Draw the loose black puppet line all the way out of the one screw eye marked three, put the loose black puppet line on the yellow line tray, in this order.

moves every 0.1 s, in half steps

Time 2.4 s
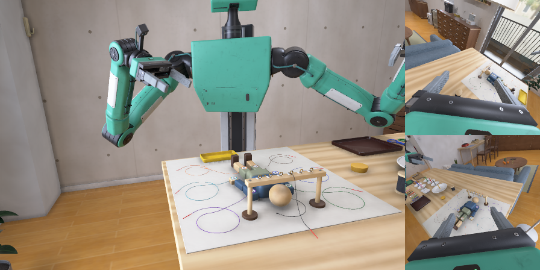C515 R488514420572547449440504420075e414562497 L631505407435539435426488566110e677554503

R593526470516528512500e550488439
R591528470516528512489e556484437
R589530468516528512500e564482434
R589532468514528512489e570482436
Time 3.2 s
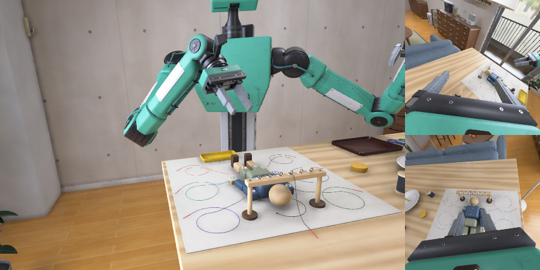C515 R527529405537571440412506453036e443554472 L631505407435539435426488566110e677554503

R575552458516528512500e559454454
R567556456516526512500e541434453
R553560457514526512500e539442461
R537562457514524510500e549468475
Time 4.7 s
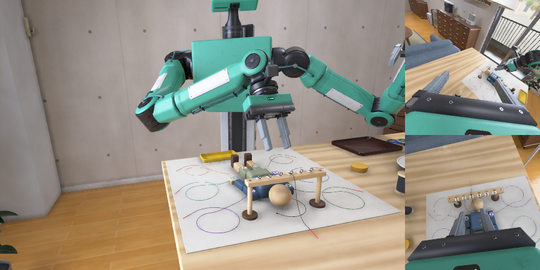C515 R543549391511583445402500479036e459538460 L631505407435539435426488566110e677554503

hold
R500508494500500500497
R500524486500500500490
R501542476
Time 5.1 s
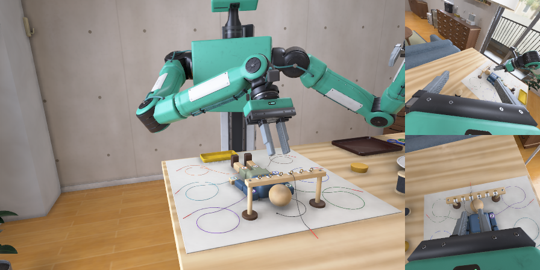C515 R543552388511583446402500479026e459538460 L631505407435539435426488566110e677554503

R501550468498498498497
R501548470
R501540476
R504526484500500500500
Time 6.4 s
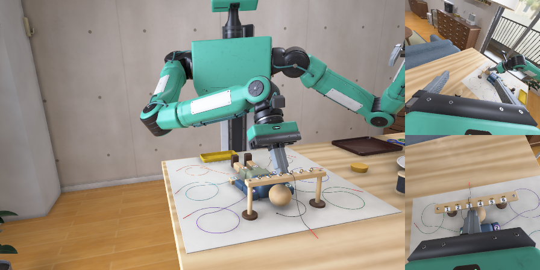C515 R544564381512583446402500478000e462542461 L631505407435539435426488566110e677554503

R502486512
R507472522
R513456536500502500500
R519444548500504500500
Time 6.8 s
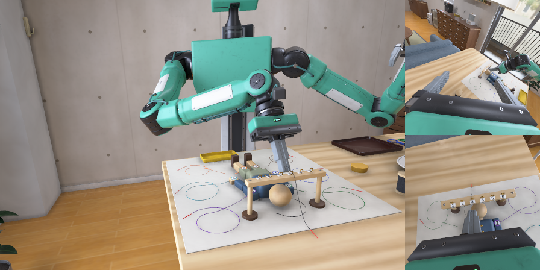C515 R546559385512583445402500479000e462540460 L631505407435539435426488566110e677554503

R523440557500506500500e506462484
R526440561500510500500e508454482
R528442561502512500500e509436478
R532440561504512500500e515414474
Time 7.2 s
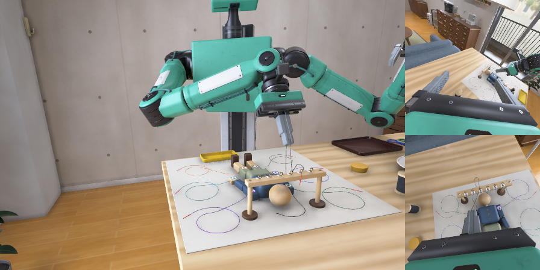C515 R552547398509583445401500485000e463531457 L631505407435539435426488566110e677554503

R533434557502514500500e521406475
R533426549502514500500e527396479
R531414537502514500500e532390485
R527404527504514500500
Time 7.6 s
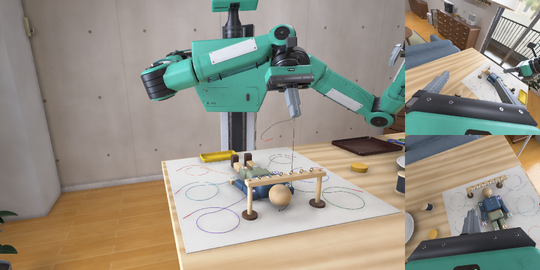C515 R559531408503584445400500496000e468509452 L631505406435539435426488566110e677553503

R521400521504516500500e528366501
R509400522502516500500e512342512
R493398528502516500500e503356522
R475414541502514498500e489390524
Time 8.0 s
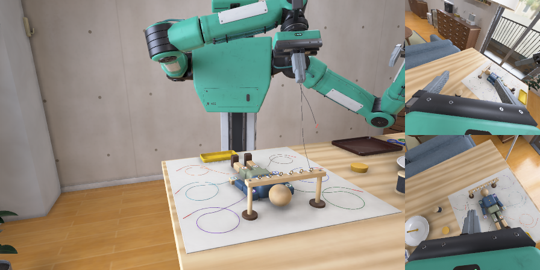C515 R561510413496585447400500508000e472480455 L631505406435539435426488566110e677554503

R453434553502514498500e467408527
R436456562502516500500e449418531
R426476568502516500500e441438530
R420490570502516500500e433446534
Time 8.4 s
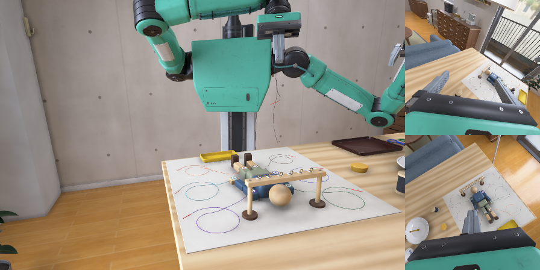C515 R549500425491585448402501519000e461462461 L631505407435539435426488566110e677554503

R414498568504516500500e429460534
R412502568504516500500e429474530
R412504566504516500500e429464540
R412502562504516502500e431464544
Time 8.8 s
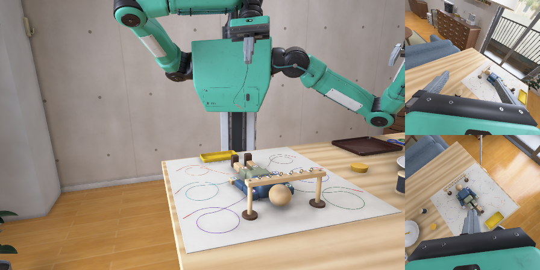C515 R530500439486586451405501531000e445453469 L631505406435539435426488566110e677554503

R412500560502514502500
R417500554502514500500
R425500548502512500500e441480546
R437500540502510502500e451470549
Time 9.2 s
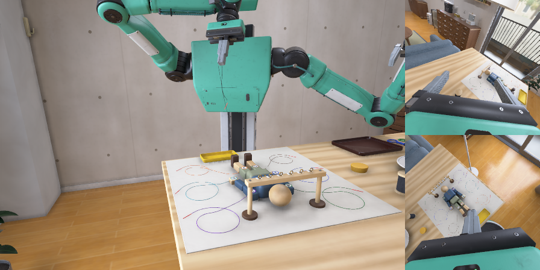C515 R513500450481587454408501540000e430449478 L631505406435539435426488566110e677554503

R451498533502506502500e461482539
R465500525502504500500
R474500515
R486500508
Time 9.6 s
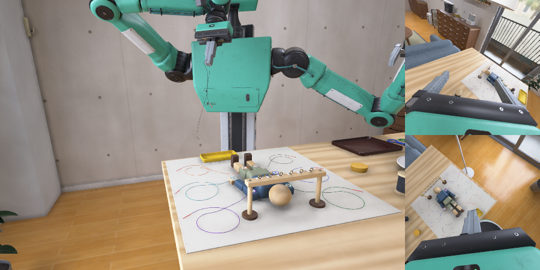C515 R505500455479587455410500543000e423447485 L631505407435539435426488566110e677554503

R494498504
hold
hold
hold
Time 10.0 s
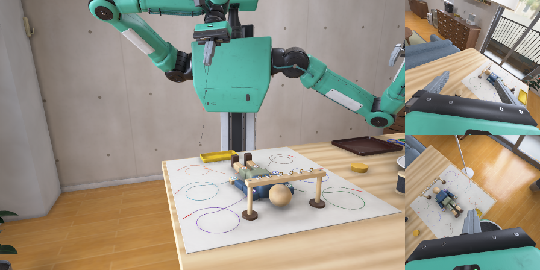C515 R504500455479587456410500543000e423447485 L631505407435539435426488566110e677554503

hold
hold
hold
hold
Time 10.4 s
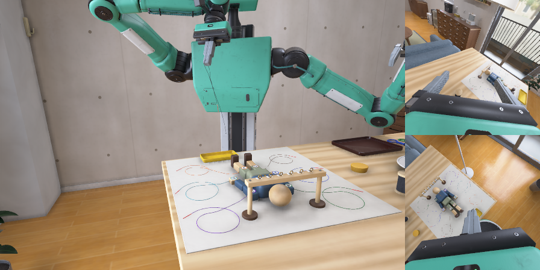C515 R504500455479587456410500543000e423447485 L631505407435539435426488566110e677554503

hold
hold
hold
hold
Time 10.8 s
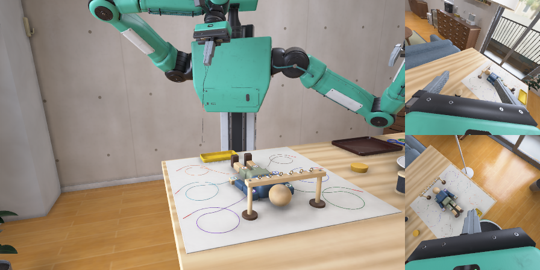C515 R504500455479587456410500543000e423447485 L631505407435539435426488566110e677554503

hold
hold
hold
hold
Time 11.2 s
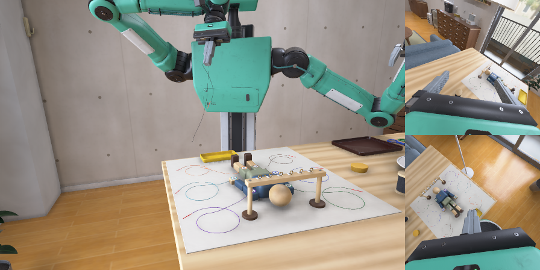C515 R504500455479587456410500543000e423447485 L631505407435539435426488566110e677554503

hold
hold
hold
hold
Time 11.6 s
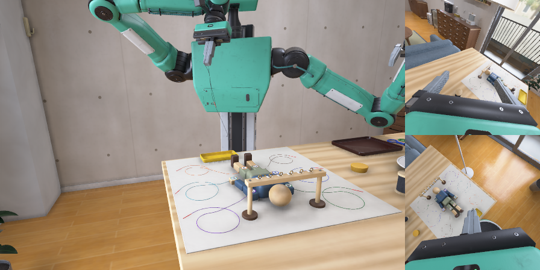C515 R504500455479587456410500543000e423447485 L631505407435539435426488566110e677554503

hold
hold
hold
hold
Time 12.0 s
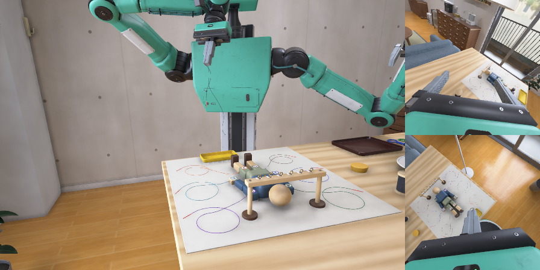C515 R504500455479587456410500543000e423447485 L631505407435539435426488566110e677554503

hold
hold
hold
hold
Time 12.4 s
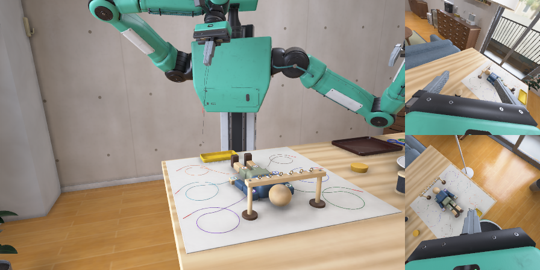C515 R504500455479587456410500543000e423447485 L631505407435539435426488566110e677554503

hold
hold
hold
hold
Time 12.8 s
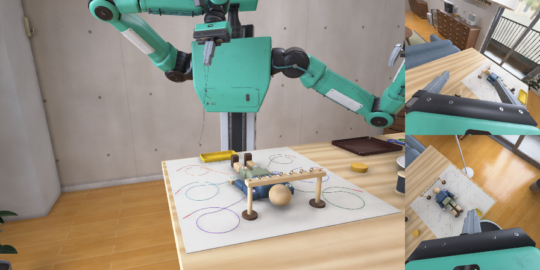C515 R504500455479587456410500543000e423447485 L631505407435539435426488566110e677554503

hold
hold
hold
hold
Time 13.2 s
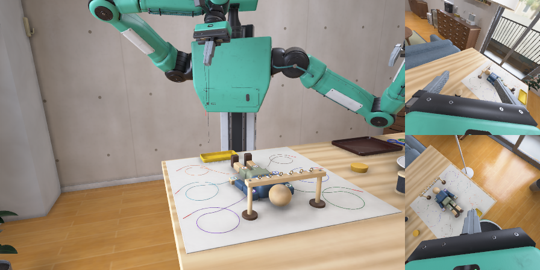C515 R504500455479587456410500543000e423447485 L631505407435539435426488566110e677554503

hold
hold
hold
hold
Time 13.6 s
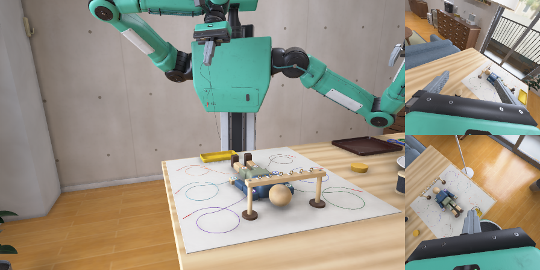C515 R504500455479587456410500543000e423447485 L631505407435539435426488566110e677554503

hold
hold
hold
hold
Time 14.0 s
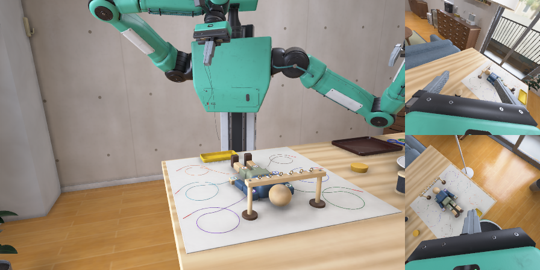C515 R504500455479587456410500543000e423447485 L631505407435539435426488566110e677554503

hold
hold
hold
hold
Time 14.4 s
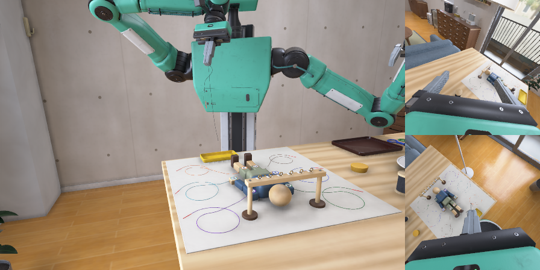C515 R504500455479587456410500543000e423447485 L631505407435539435426488566110e677554503

hold
hold
hold
hold
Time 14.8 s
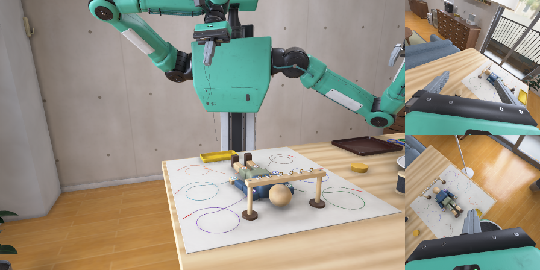C515 R504500455479587456410500543000e423447485 L631505407435539435426488566110e677554503

hold
hold
hold
hold
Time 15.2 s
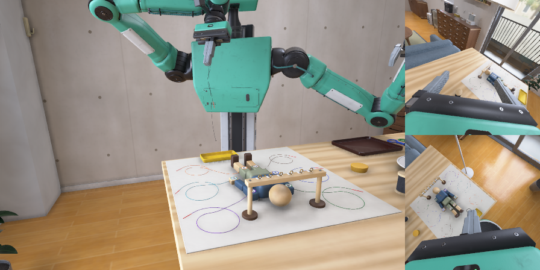C515 R504500455479587456410500543000e423447485 L631505407435539435426488566110e677554503

hold
hold
hold
hold
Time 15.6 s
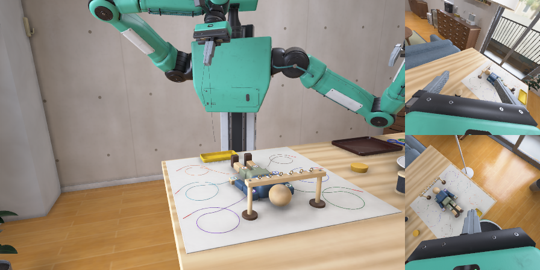C515 R504500455479587456410500543000e423447485 L631505407435539435426488566110e677554503

hold
hold
hold
hold
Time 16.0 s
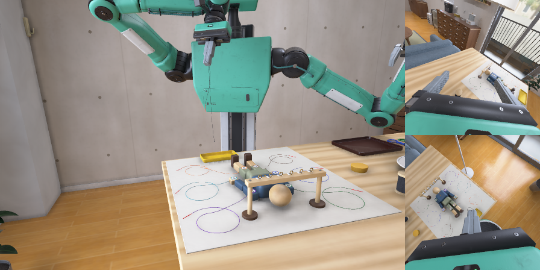C515 R504500455479587456410500543000e423447485 L631505407435539435426488566110e677554503

hold
hold
hold
hold
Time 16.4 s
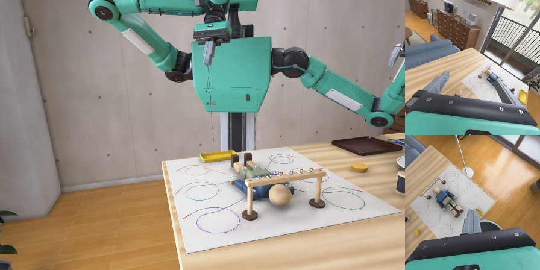C515 R504500455479587456410500543000e423447485 L631505407435539435426488566110e677554503

hold
hold
hold
hold
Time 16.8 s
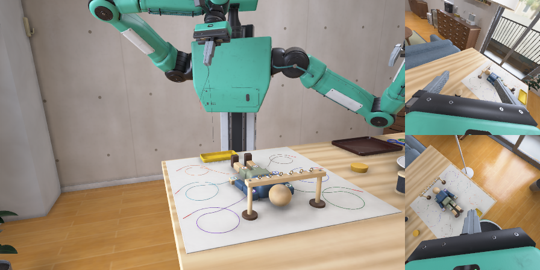C515 R504500455479587456410500543000e423447485 L631505407435539435426488566110e677554503

hold
hold
hold
hold
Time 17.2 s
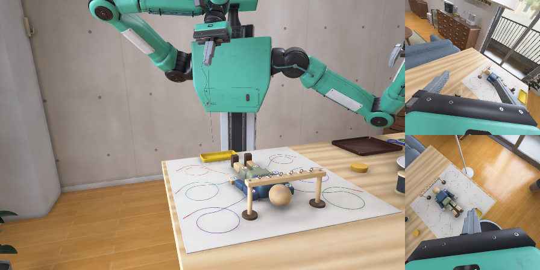C515 R504500455479587456410500543000e423447485 L631505407435539435426488566110e677554503

hold
hold
hold
R500534504
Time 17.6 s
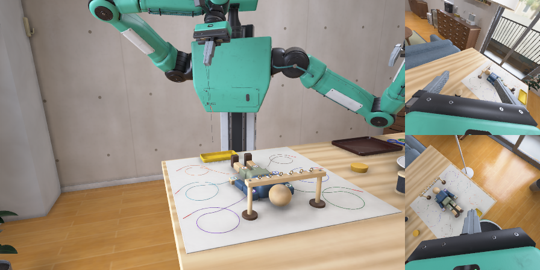C515 R504500455479587456410500543000e423447485 L631505407435539435426488566110e677554503

R500566504
R498568502
R502552502
R522546503
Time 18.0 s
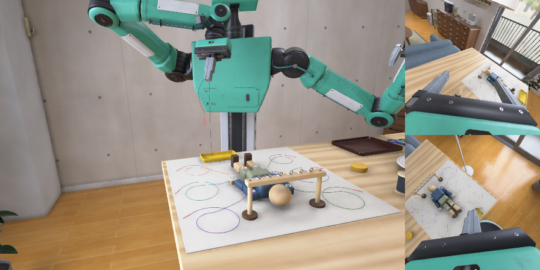C515 R505513455479587456410500543000e424452480 L631505406435539435426488566110e677554503

R544544503
R556544507
R556544511
R550544517
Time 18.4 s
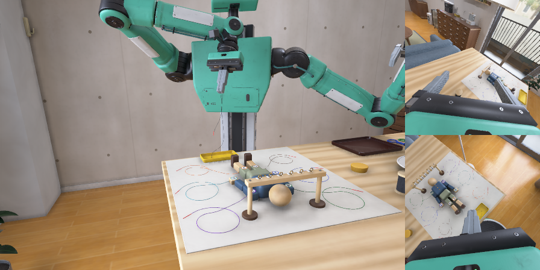C515 R516523456478587456410500543000e437455471 L631505406435539435426488566110e677554503

R541544523e559508470
R515544526
R491544522
R470546509
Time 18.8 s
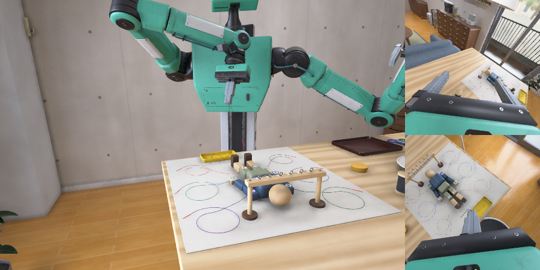C515 R520533460479587456410500543000e444458467 L631505407435539435426488566110e677554503

R458544497
R454544489
R454544485
R451546481
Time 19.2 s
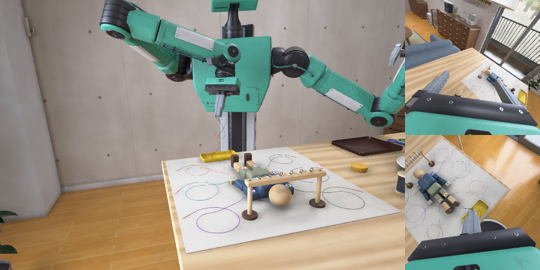C515 R511543457479587456410500543000e436464467 L631505407435539435426488566110e677554503

R449546479
R454544489e462524511
R466542503
R490544516
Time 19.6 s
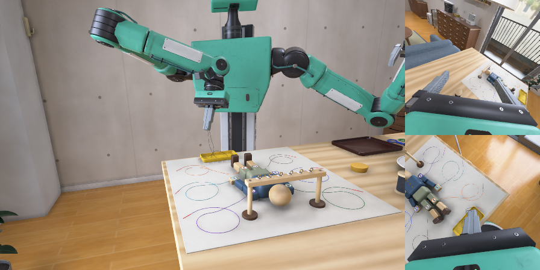C515 R501554455479587456410500543000e428470468 L631505407435539435426488566110e677554503

R515544524
R535544523
R547544519
R548544515
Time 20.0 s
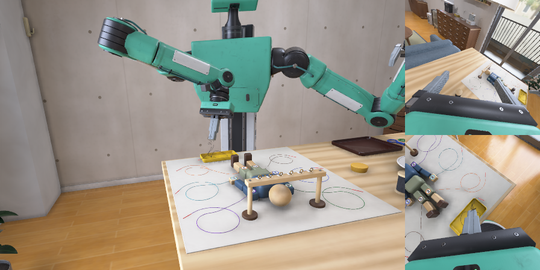C515 R508564459479587455410500543000e437478461 L631505407435539435426488566110e677554503

R546544513e561536468
R544546509e563536474
R542542505
R526524503
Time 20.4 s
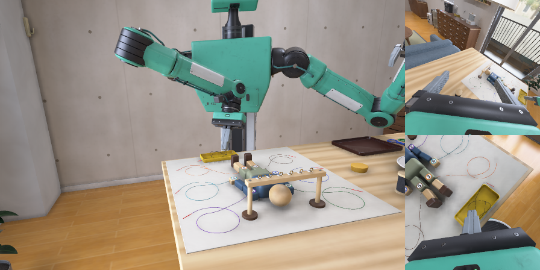C515 R518574460478587456410500543000e450486456 L631505407435539435426488566110e677554503

hold
hold
hold
hold
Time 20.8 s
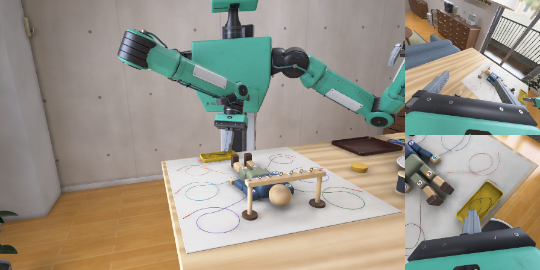C515 R518575460479587455410500543000e451487455 L631505407435539435426488566110e677554503

hold
hold
R498500502
hold
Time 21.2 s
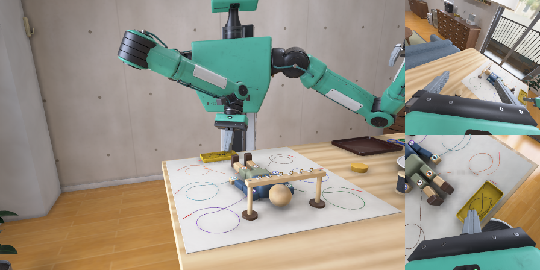C515 R519575460479587455410500543000e451487455 L631505407435539435426488566110e677554503

hold
hold
hold
hold
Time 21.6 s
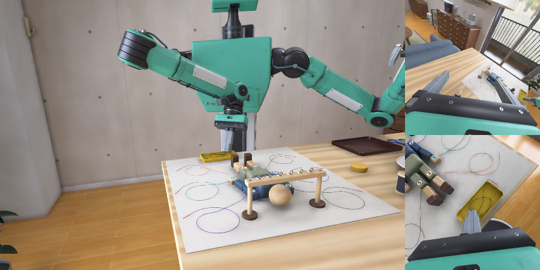C515 R519575460479587455410500543000e451487455 L631505407435539435426488566110e677554503

hold
hold
hold
hold
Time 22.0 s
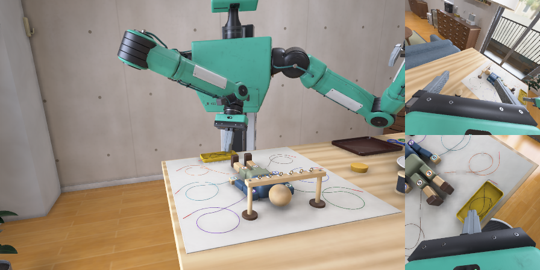C515 R519575460479587455410500543000e451487455 L631505407435539435426488566110e677554503

hold
hold
hold
hold
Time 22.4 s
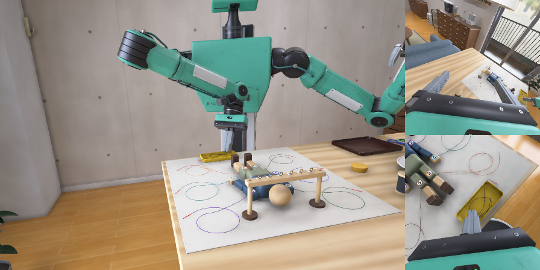C515 R519575460479587455410500543000e451487455 L631505407435539435426488566110e677554503

hold
hold
hold
hold
